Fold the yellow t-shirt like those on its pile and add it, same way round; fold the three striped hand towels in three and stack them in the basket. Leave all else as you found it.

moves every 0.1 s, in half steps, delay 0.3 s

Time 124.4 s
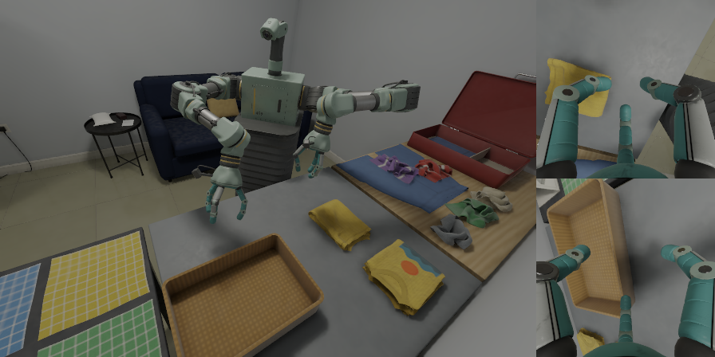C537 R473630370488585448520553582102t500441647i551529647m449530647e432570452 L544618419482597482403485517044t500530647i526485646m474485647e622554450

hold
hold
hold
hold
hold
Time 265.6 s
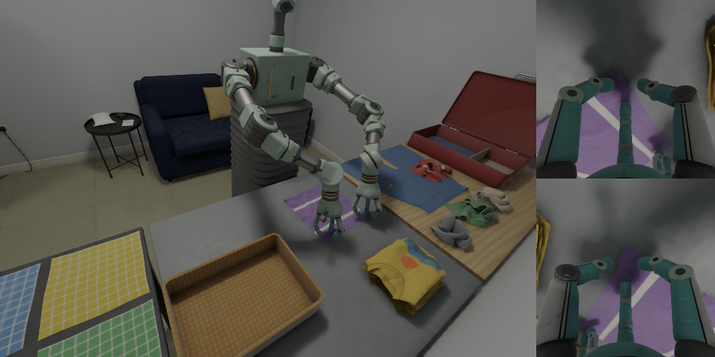C537 R571664388516595474450531581037t500474646i523513646m477513646e499578416 L617664416516595473551469420036t500526646i523487647m477487646e621587498

R497494503
L499496501
hold
hold
hold
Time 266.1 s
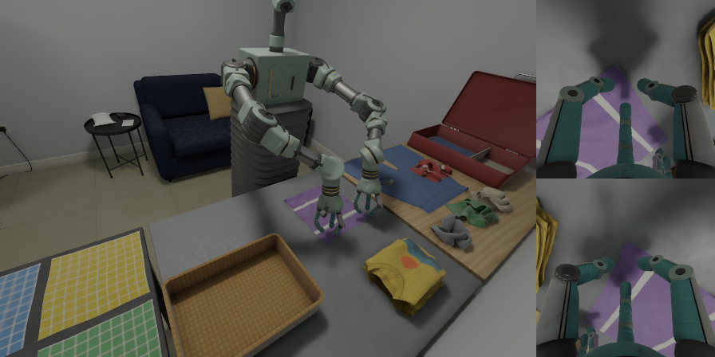C537 R571661389516595474450531581037t500474646i523513646m477513646e498574414 L616661417516595474551469420036t500526646i522488647m477487646e623584499

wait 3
R490492520503500503500 L484492518506500502500
R483488538509500505500 L472488534510500506500
R474484554513500509500 L462484546515500508500
R470482559516500509500 L458482554516500509500
R470482561518500510500 L455480554516500509500
R468484560518500510500 L455482554518500510500
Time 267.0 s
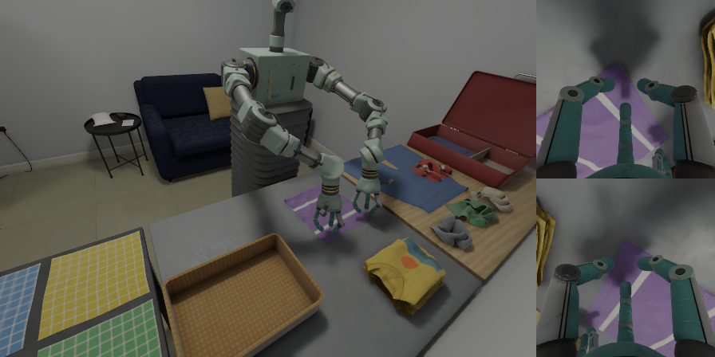C537 R570660390515596475450529581037t500474646i523513646m477513646e497573414 L615660418515596475551471419036t500526646i522488647m477487646e623583499

R470492561518500510500 L455492554518502510500
R468500563516500512500 L457502555518500510500
R468508563516500512500 L458508556518500510500
R467512562516500512500 L459512555518500510500
R467514562518500510500 L458514556518500510500
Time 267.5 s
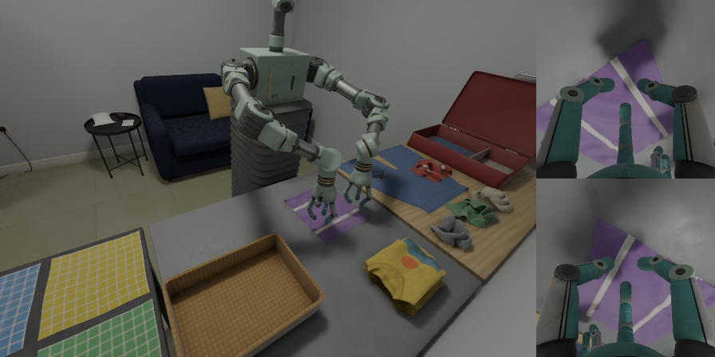C537 R564658402509599486448517584037t500474646i523513646m477513646e494570413 L607658428509599486552483417036t500526646i522488647m477487646e626580500

R467514559518500510500 L461514553516500512500
R476510545 L470508540512500508500
L482504524
hold
L498498506
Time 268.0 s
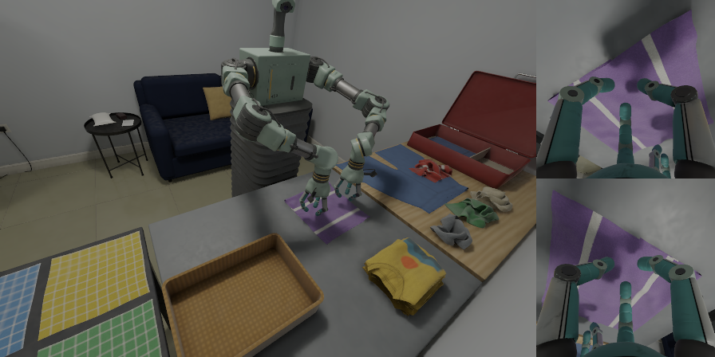C537 R558660413502600497447504585037t500474646i523513646m477513646e493571412 L599660439503600497553496415036t500526646i522488647m477487646e627582502

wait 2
R499496501
hold
R499498501 L499500501
R499510501 L499510501
R500524500 L496524502
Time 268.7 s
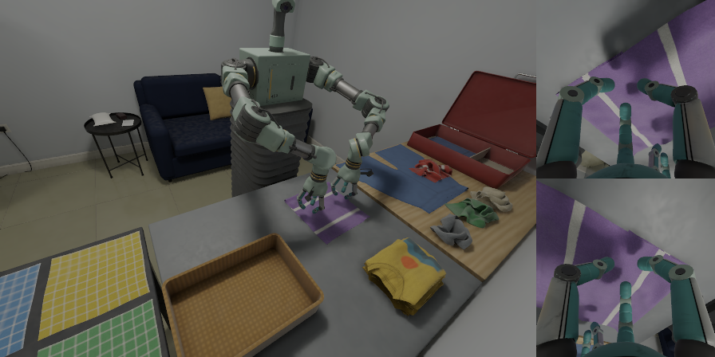C537 R556661417500600500447500585037t500474646i523513646m477513646e492572412 L597661442500600500553500415036t500526646i522488647m477487646e627582502

R503536500 L496536502501500501500
R503538500 L496538502
R503528500 L496528502
L497516503
hold
hold
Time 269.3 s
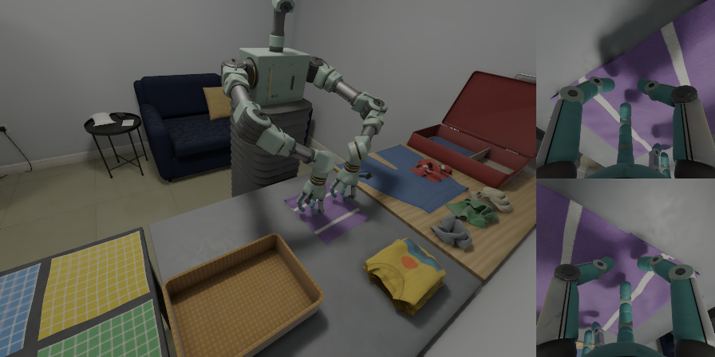C537 R557665416500600500447500585037t500474646i523513646m477513646e493575413 L596666442500600500553500415036t500526646i522488647m477487646e625585502

hold
hold
R497500503 L499498501
R497502503 L499500501
R497504503 L499504501
R499506501 L499506501
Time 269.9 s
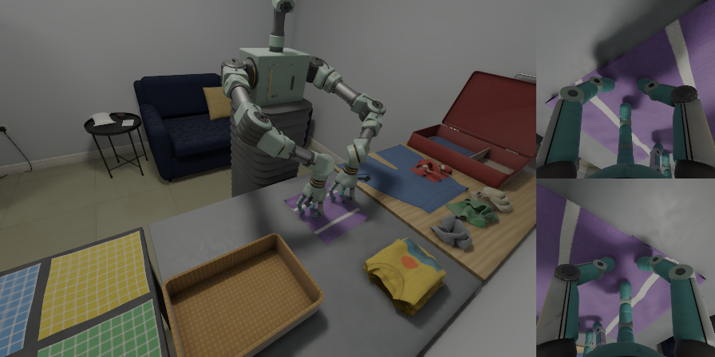C537 R557668416500600500447500585037t500474646i523513646m477513646e494576414 L596668442500600501553501415036t500526646i522488647m477487646e625586502

R499506501 L499506501
R500506503 L499506501
R500506503 L499506501
R500506503 L499506501i500499499
R499506501 L499506501
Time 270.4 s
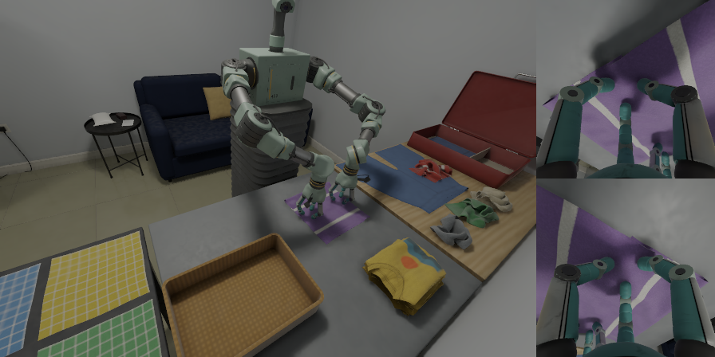C537 R557669416500600500447500585037t500474646i523513646m477513646e494577414 L596669442500600501553501415036t500526646i522488647m477487646e625587502

L499506501
Ri499500500m501499500 Li499500500m501501500
R499504501t500504499i494497499m506496498 Lt500495499i493503498m506504498
Rt500508497i490494496m511494496 Lt500490496i487507495m512508495
Rt500510496i488493495m513493494 Lt500487495i484509493m516510493
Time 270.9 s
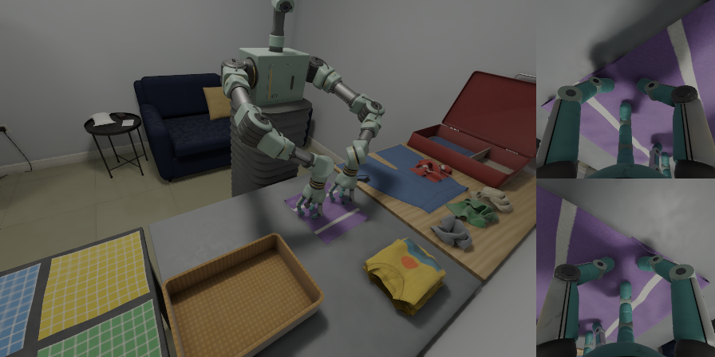C537 R557670416500600500447500585036t500474646i523513646m477513646e494578414 L596670442500600501553501415036t500526646i523487646m478487646e624588502

Rt500506498i493496497m508496497 Lt500492497i490506496m510506496
R497498503500500500500t500501500i499499500m501499500 Lt500498501i498501501m503501500
Rt500498502i503502503m496502503 Lt500502502i503498503m497498503
R497498503t500504499i496498499m503498499 Lt500496499i497502499m504502499
R500502503t500515493i483491490m516491490 L496500502t500485493i484509490m516510490
